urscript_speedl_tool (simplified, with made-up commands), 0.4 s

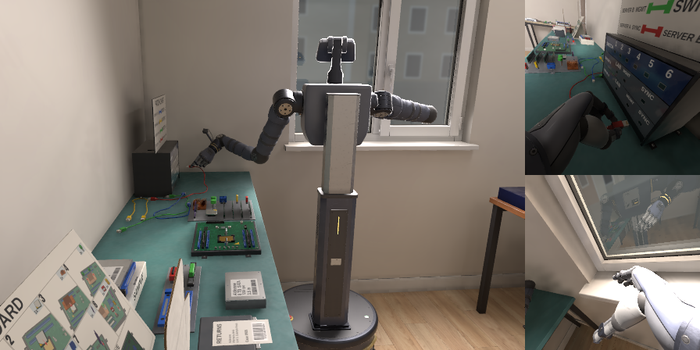R 381 297 2279, -81 57 -11, -14 0 99, 96, tips 15 -12 123, 21 106 124, 4 106 125, -13 107 122, -28 104 102. L -373 497 2136, -71 70 -5, -2 5 100, 2, tips 16 -34 124, 17 -58 125, 7 -45 62, -10 -43 55, -22 -42 50. Base. Camera 577, 0 25 97, 100 -1 0

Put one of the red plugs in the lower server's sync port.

right: speedl(in_tool([0.000, 0.000, 0.000, 0.00, 0.00, 0.00]), a=5)
right: rq_move(0)
right: set_thumb([0.000, 0.000, 0.000])
right: set_index([0.000, 0.000, 0.000])
right: set_middle([0.000, 0.000, 0.000])
right: set_ring([0.000, 0.000, 0.000])
right: set_little([0.000, 0.000, 0.000])
left: speedl(in_tool([-0.002, -0.002, 0.068, 0.09, -0.03, -0.08]), a=5)
left: rq_move(255)
left: set_thumb([0.000, 0.000, 0.000])
left: set_index([0.000, 0.000, 0.000])
left: set_middle([0.000, 0.000, 0.000])
left: set_ring([0.000, 0.000, 0.000])
left: set_little([0.000, 0.000, 0.000])
set_base([0.000, 0.000, 0.000])
